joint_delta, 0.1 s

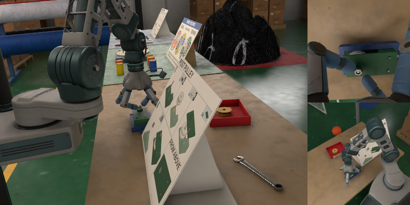R joints 39 -88 21 126 0 33 -162, 396 132 42, 0 0 -100, -86 -51 0, 24, tips 0 -21 128, 124 0 138, 0 21 128, -124 0 138. Torso joints 581. Base. Camera 175 -928 471, 24 91 -35, 96 -28 -8

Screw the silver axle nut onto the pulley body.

R500500500500500500502495t500505500i500500501m500495500r500500500
